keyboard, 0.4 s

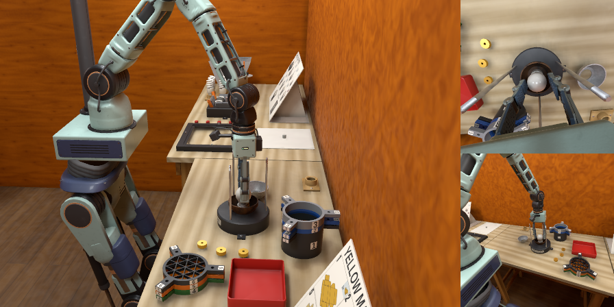R 33 614 1169, 0 100 -1, -7 1 100, 55. Base. Camera 718, 0 39 92, 100 1 0

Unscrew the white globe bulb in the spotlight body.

> x15
